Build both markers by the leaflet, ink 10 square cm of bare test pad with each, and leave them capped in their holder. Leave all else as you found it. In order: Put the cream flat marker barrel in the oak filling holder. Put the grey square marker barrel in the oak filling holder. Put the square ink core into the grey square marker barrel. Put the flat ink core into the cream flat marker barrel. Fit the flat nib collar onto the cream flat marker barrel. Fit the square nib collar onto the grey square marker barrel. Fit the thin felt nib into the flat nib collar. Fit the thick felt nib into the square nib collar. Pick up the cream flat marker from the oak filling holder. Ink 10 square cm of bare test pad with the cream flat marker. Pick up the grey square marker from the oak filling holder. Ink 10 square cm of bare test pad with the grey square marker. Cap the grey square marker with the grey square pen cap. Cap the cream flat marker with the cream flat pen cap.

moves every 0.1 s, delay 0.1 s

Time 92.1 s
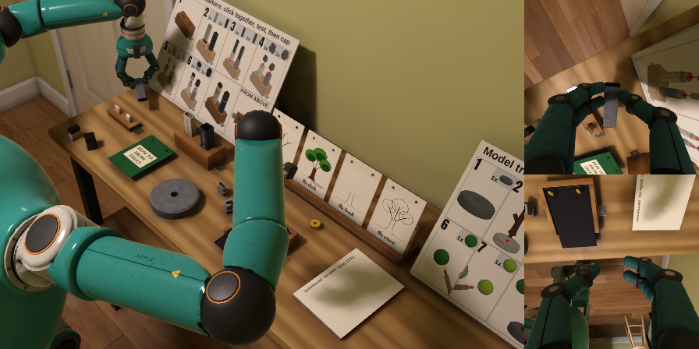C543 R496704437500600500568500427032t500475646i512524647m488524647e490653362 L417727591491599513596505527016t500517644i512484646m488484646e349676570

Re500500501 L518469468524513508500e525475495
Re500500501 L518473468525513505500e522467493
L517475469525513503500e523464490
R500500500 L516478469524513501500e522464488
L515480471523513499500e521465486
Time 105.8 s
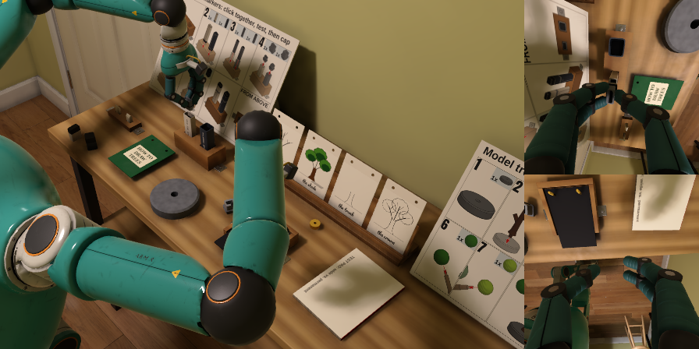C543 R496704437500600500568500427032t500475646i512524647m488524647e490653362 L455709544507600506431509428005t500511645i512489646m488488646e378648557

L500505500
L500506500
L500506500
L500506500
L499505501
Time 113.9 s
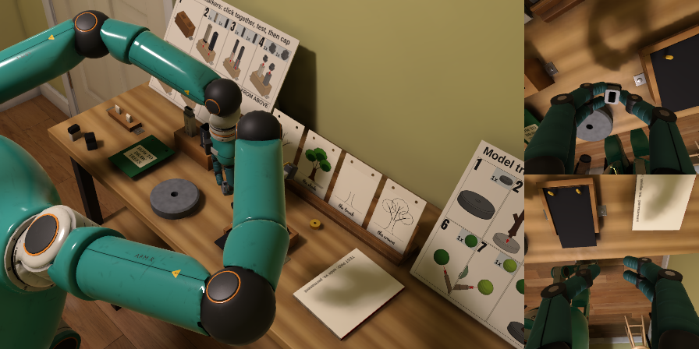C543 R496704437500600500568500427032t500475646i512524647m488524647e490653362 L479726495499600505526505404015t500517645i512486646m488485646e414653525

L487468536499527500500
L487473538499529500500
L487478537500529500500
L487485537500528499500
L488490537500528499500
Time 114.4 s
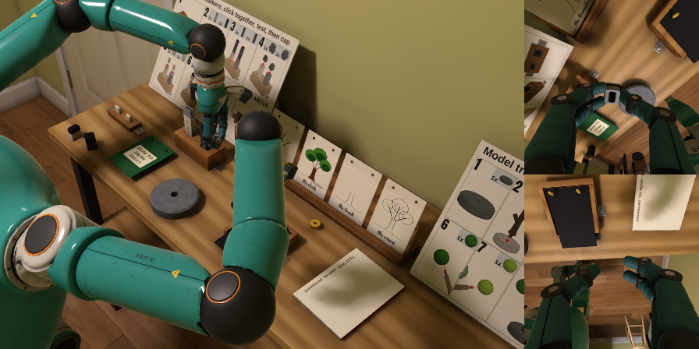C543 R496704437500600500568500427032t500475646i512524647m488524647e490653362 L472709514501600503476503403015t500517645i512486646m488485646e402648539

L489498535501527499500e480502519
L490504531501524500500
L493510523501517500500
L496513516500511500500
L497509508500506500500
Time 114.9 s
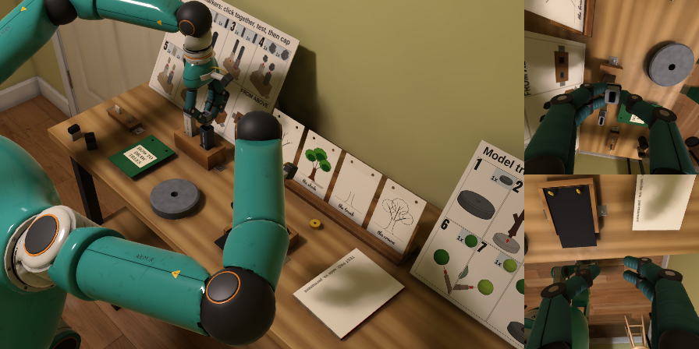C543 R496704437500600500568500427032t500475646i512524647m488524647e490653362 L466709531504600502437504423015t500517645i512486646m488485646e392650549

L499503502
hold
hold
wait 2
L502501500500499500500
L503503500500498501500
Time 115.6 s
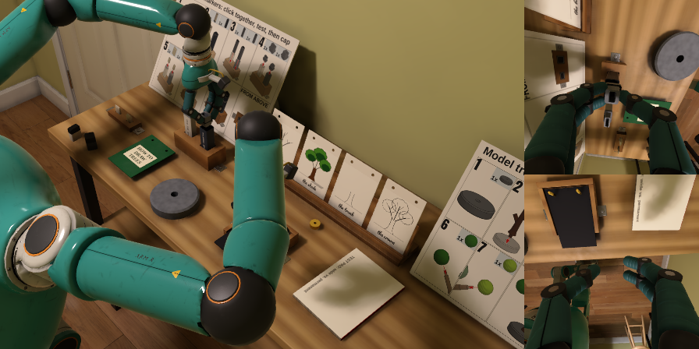C543 R496704437500600500568500427032t500475646i512524647m488524647e490653362 L466711533504600502433504426015t500517645i512486646m488485646e391651550

L503504500
L501504500
L499504501
L498505502
L499505502
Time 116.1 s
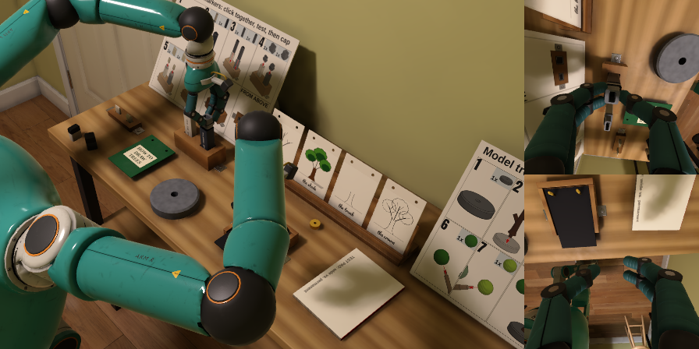C543 R496704437500600500568500427032t500475646i512524647m488524647e490653362 L466713533503600502434503425015t500517645i512486646m488485646e392653550

L500505501
L501505499
L501505499
L500504500
L500505500
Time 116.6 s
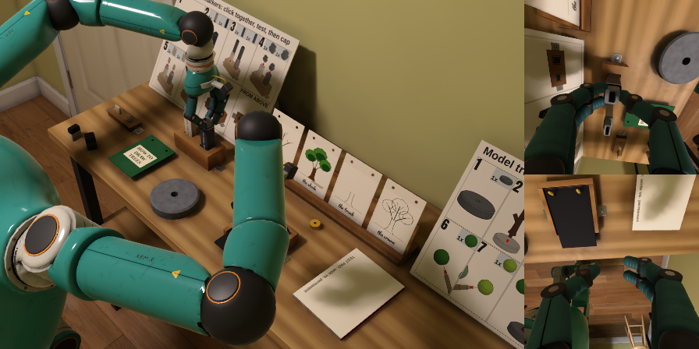C543 R496704437500600500568500427032t500475646i512524647m488524647e490653362 L467715533503600502434503425014t500517645i512486646m488485646e393654550

L500507500
L500508500
L500510500
L500512500
L500513500
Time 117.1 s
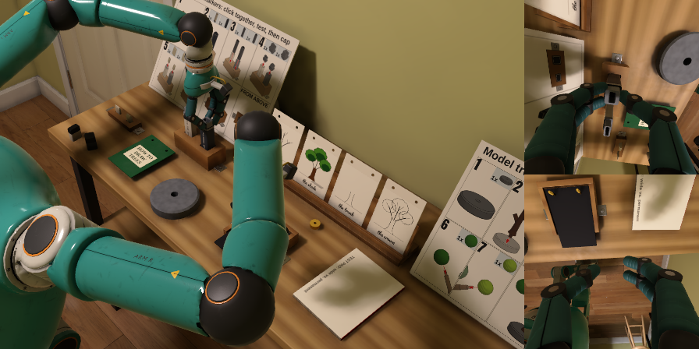C543 R496704436500600500568500427032t500475646i512524647m488524647e490653362 L466716533504600502434504425014t500517644i512486646m488485646e392654550

L500515501
L500516500
L501501500500500501500
hold
L501502500
L499502500
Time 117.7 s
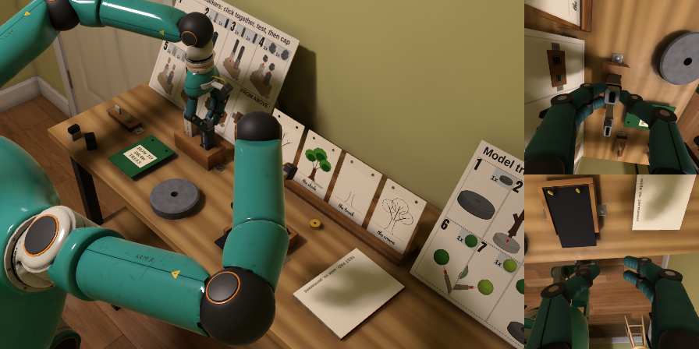C543 R496705437500600500568500427032t500475646i512524647m488524647e490653362 L467716533503600502434504425014t500517644i512486646m488485646e393654550

R500500500
hold
L500500500
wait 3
Lt500490496i500508497m500508497
Lt500497499i500502499m500502499
Lt500501500i500499500m500499500
Lt500502500i500498500m500498500
hold
hold
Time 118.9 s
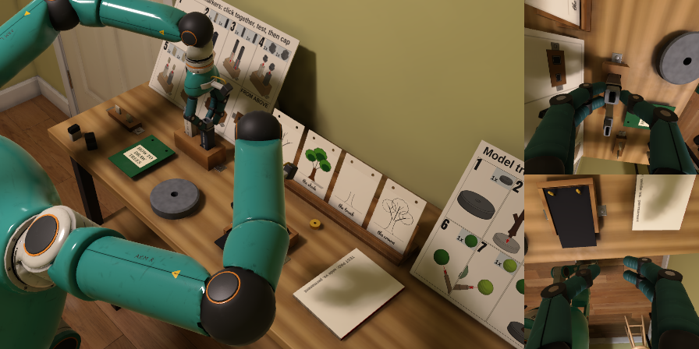C543 R496704437500600500568500427032t500475646i512524647m488524647e490653362 L466716533503600502434504425019t500519645i512484647m488483646e393654550

Lt500505500i500495500m500495500
L500497500i500493500
L500493500m500495500
L500487500t500501501i500496500
L498483502t500497501i500505500m500504501
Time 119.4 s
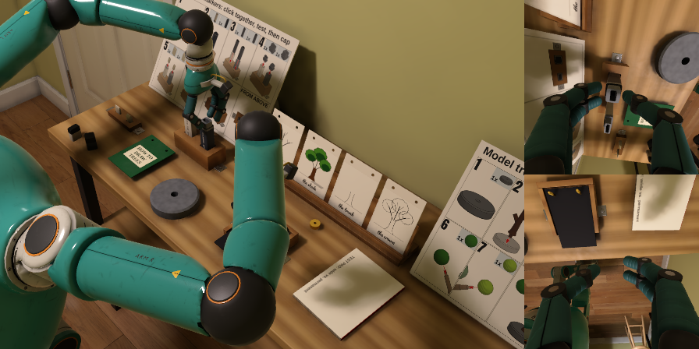C543 R496704437500600500568500427032t500475646i512524647m488524647e490653362 L466713533503600502434504425030t500524645i512478647m488478646e392653550

L490479507i500505500m500504501
L480479513t500495500i500505500
L470485520499501499500t500498500i500501500m500501500
L462492525t500494498i500504499m500505498
L459499527500501499500t500499500i500501500m500501500
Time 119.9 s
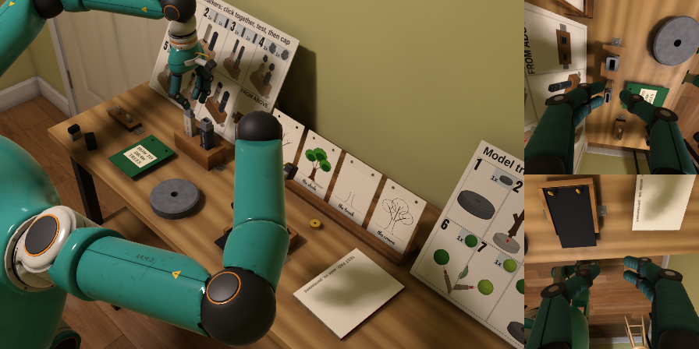C543 R496704437500600500568500427032t500475646i512524647m488524647e490653362 L457704540504600502434504425021t500520645i512482647m488481647e384649554

L459503528t500495499i500504499m500505499e455500518
L460507527500501500500t500491497i500507498m500507498e456500514
L460510527500501500500t500498500i500502500m500502500
L460514527501501500500t500503501i500497501m500498501
L462516527501501500500
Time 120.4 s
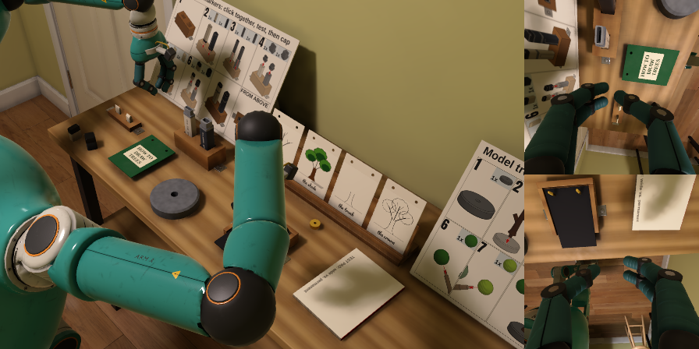C543 R496704437500600500568500427032t500475646i512524647m488524647e490653362 L434708554506600502432505426008t500513644i512488645m488487645e360650564

L463518527501501500500
L463520526501501500500
L464522525501501501500m500499500
L466524523501501501500e468507499
L471527520e472506498
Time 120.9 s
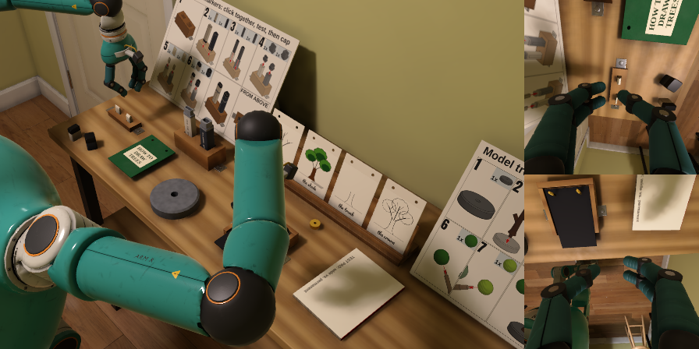C543 R496704437500600500568500427032t500475646i512524647m488524647e490653362 L412720570505600504431506428016t500517645i512484646m488484647e335656566

L477527516501500500500e479506498
L484524511
L491517506501500500500
L496510502
hold
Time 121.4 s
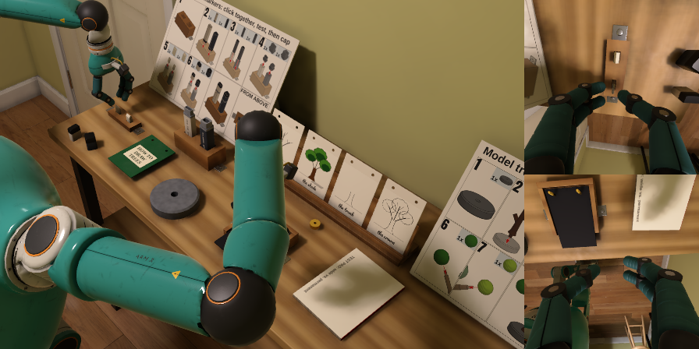C543 R496704437500600500568500427032t500475646i512524647m488524647e490653362 L405730575506600505430507429017t500517645i512484647m488484647e328659566

hold
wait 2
L500503500500502500500
L500506500500503500500
L499508499
L500509499500501500500
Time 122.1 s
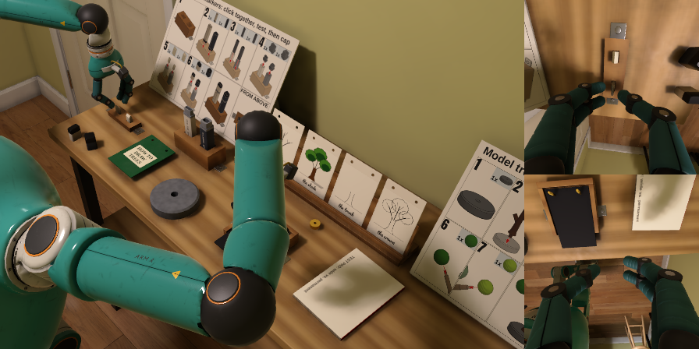C543 R496704437500600500568500427032t500475646i512524647m488524647e490653362 L404732575506600505429507430017t500517645i512484647m488484647e328659566

L500509500
L500508500500501500500t500497500i500504500m500504500
L500506500t500496500i500505500m500505500
L500504500i500505500m500505500
Lt500496500i500505500m500505500
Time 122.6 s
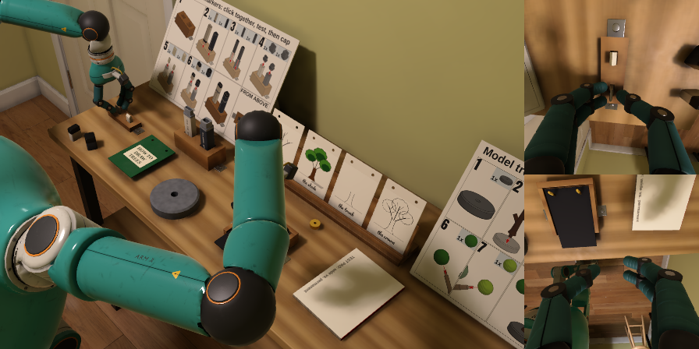C543 R496704437500600500568500427032t500475646i512524647m488524647e490653362 L404736574506600505428507431011t500514645i512487647m488487647e329661567

Lt500496500i500505500m500505500
Lt500496501i500505500m500505500
Lt500496501i500505500m500505500
Lt500500499i500501499m500501499
Lt500496497i500503498m500503498
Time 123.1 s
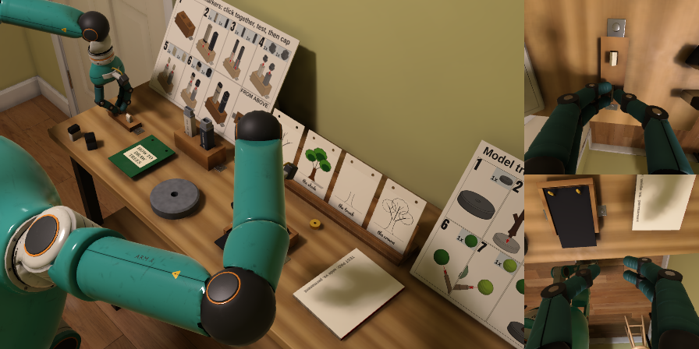C543 R496704437500600500568500427032t500475646i512524647m488524647e490653362 L404736574506600505428507431001t500510646i512492647m488492647e329661567

Lt500493496i500505497m500505497
Lt500492496m500506497
L500499500i500505498
L500496500t500493497
L500492500
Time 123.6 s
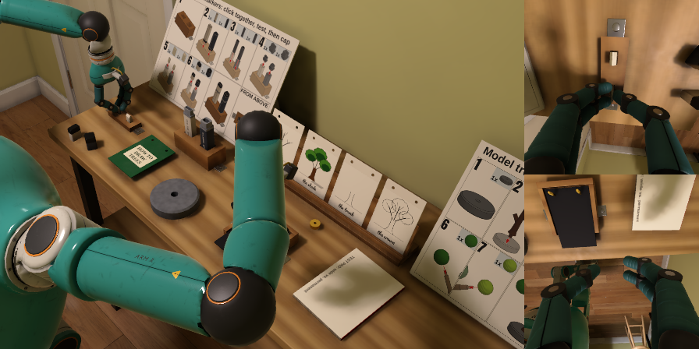C543 R496704437500600500568500427032t500475646i512524647m488524647e490653362 L404736574506600505428507431000t500509644i512492646m488493646e329661567

L500487500501499500500
L501482499
L505476496500500501500
L511471493500500502500
L519468488502500504500e524487501
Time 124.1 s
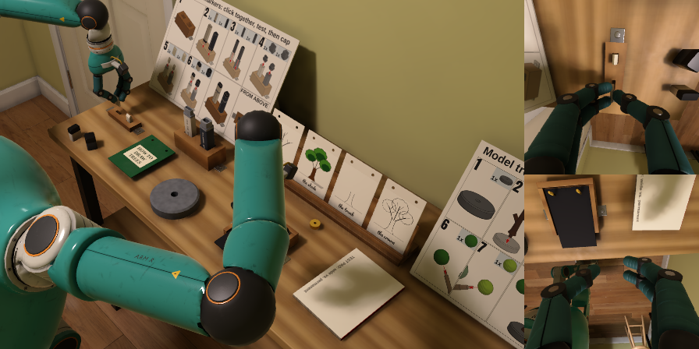C543 R496704437500600500568500427032t500475646i512524647m488524647e490653362 L406726573505600506428507431000t500509644i512492646m488493646e329659566

L527466483503500505500
L532468480504500506500
L534472479504499507500
L537474478505499506500
L538477476506499506500e552484488
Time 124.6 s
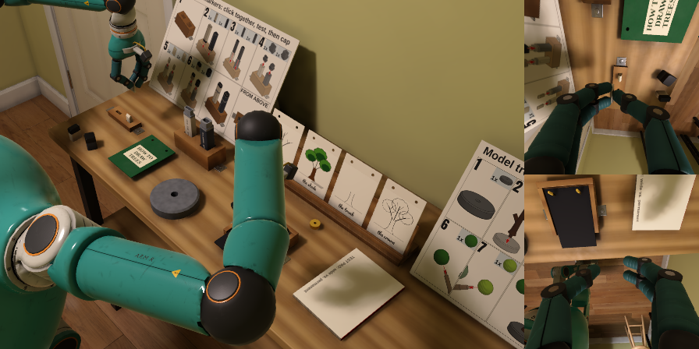C543 R496704437500600500568500427032t500475646i512524647m488524647e490653362 L422710564495599512428505431000t500509644i512492646m488493646e348652566

L539481475507499505500
L540484475507500504500
L541489475506500503500
L540494475505499503500
L537501477505499502500
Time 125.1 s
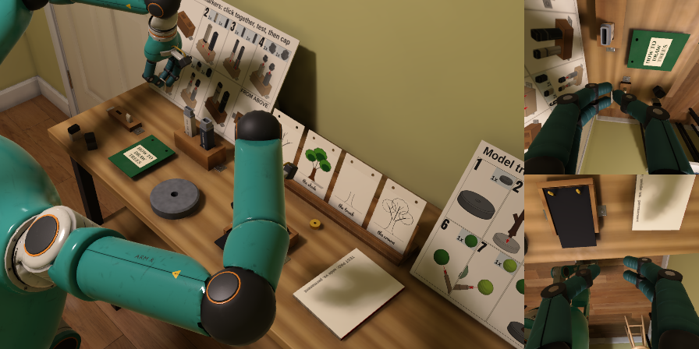C543 R496704437500600500568500427032t500475646i512524647m488524647e490653362 L443701551487596523428507431000t500509644i512492646m488493646e376646557

L533507480504500501500
L524511486502500501500e526503483
L515512491
L507508496
hold
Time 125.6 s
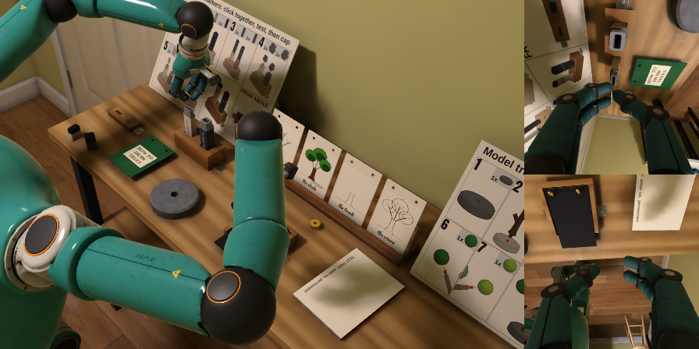C543 R496704437500600500568500427032t500475646i512524647m488524647e490653362 L456705543484595528429508430000t500509644i512492646m488493646e393647546

hold
hold
hold
L500500499500501500500
L501501499499502500500
L501502500498503501500
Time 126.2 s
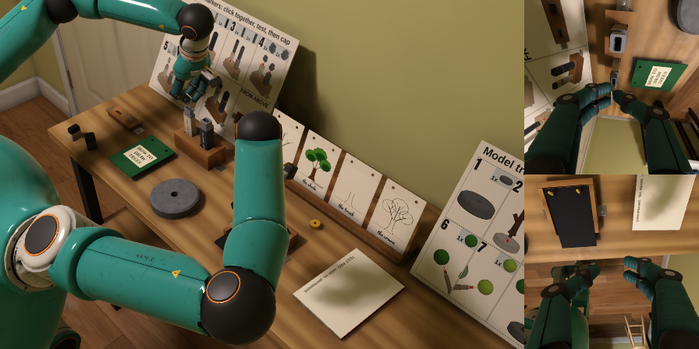C543 R496704437500600500568500427032t500475646i512524647m488524647e490653362 L456705543484595528428508431000t500509644i512492646m488493646e394647546

L501502500498503501500
L501501500499503501500
L500501500499502501500
hold
hold
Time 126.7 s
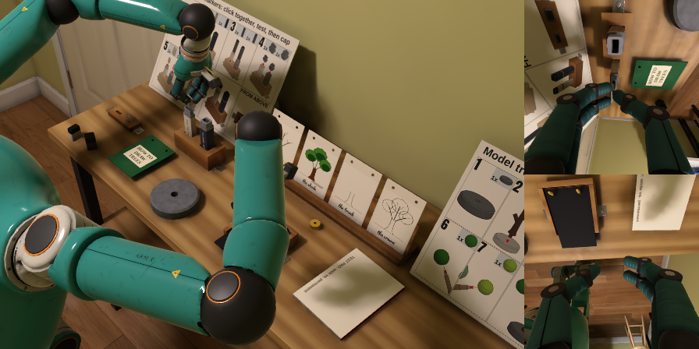C543 R496704437500600500568500427032t500475646i512524647m488524647e490653362 L457706543484595526425505434000t500509644i512492646m488493646e394648547

L500500500
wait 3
L500501500
L500502500
L500503500
L500503500
L500503500
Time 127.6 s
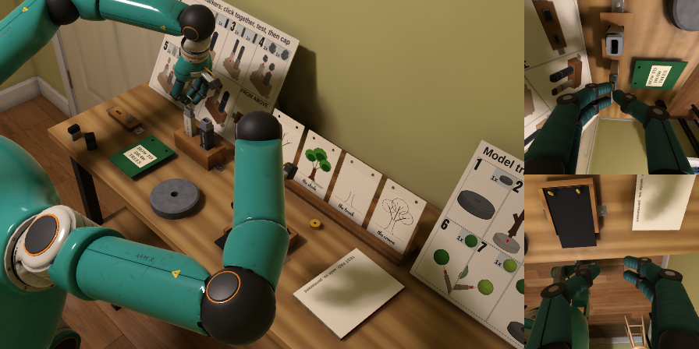C543 R496704437500600500568500427032t500475646i512524647m488524647e490653362 L457707543484595526425505434000t500509644i512492646m488493646e394649547

L501502500
L502501499
L501501499499500499500
L500501500497500497500
L498501502494500494500i500506498m500504499
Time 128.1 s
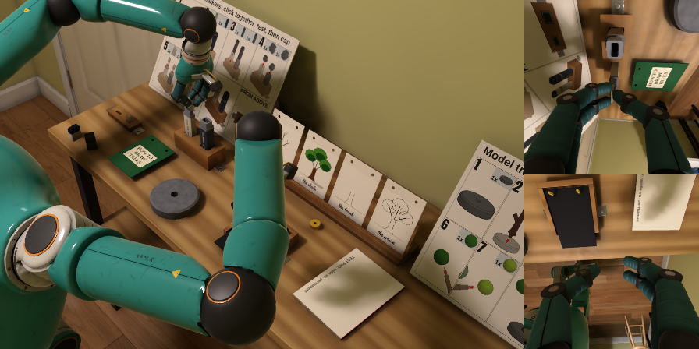C543 R496704437500600500568500427032t500475646i512524647m488524647e490653362 L457708542485596525425505434000t500509644i512492646m488493646e394649548

L497502503491500492500
L496502504489500490500
L496503505489500489500
L496503504491500491500
L497504503493500493500
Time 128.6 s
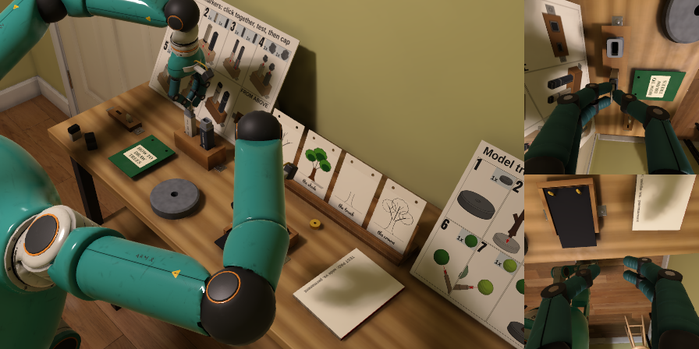C543 R496704437500600500568500427032t500475646i512524647m488524647e490653362 L456709544501600508426506433000t500509644i512493646m488492646e382653557

L499504502496500496500
L500504501
L500504500499500500500
L500504500
L500504500m500506498
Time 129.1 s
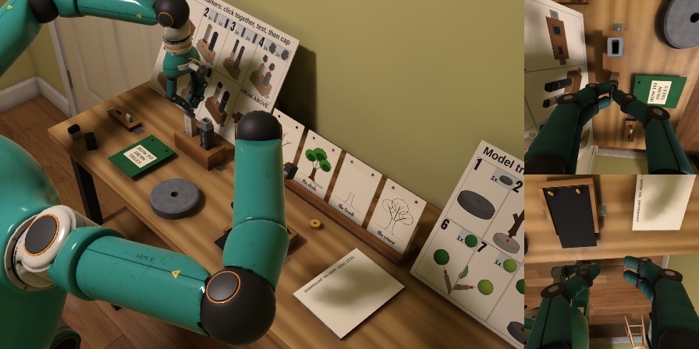C543 R496704437500600500568500427032t500475646i512524647m488524647e490653362 L455712544506600502426506433000t500509644i512493646m488492646e379655559

L500503500
L500503500
L500500500
hold
hold
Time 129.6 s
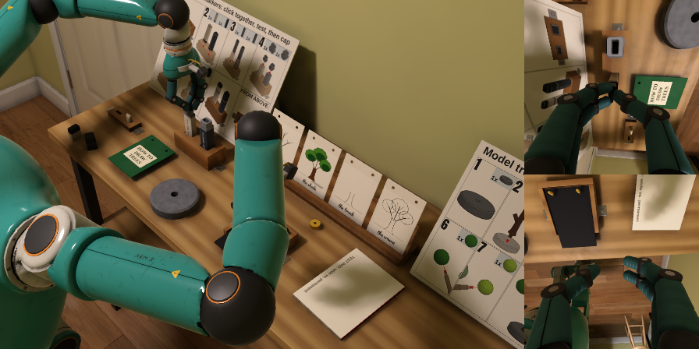C543 R496704437500600500568500427032t500475646i512524647m488524647e490653362 L455712544506600502426506433000t500510644i512493646m488493646e379655559

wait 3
Lt500496499i500503499m500503499
Lt500499500i500501500m500501500
Lt500501500i500499500m500499500
Lt500502500i500498500m500498500
hold
hold
L500499500t500504500i500494500m500494500
L500495500m500494500
L500489500
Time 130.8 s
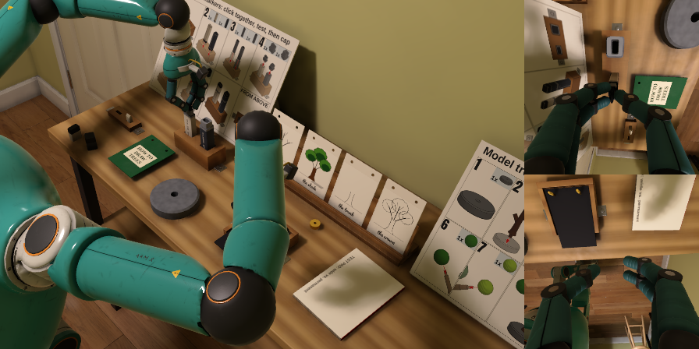C543 R496704437500600500568500427032t500475646i512524647m488524647e490653362 L455712544506600502426506433006t500513645i512490647m488490647e379655559

L500484500t500502500m500497500
L495481502500499500500t500504500i500496500m500496500
L486479506500495499500i500496500
L475483512501490498500m500497500
L464492517501486498500
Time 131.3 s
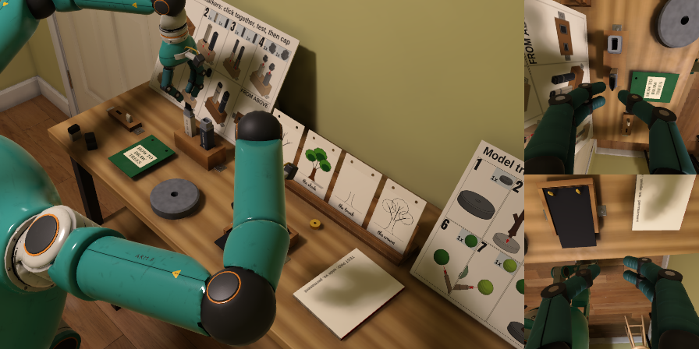C543 R496705437500600500568500427032t500475646i512524647m488524647e490653362 L453704545506600502428506431018t500518645i512483647m488483647e376651559

L459503520500484499500
L458513521500483499500e455502511
L459520520500484499500e455504509
L461524519500485498500
L464527518500486498500
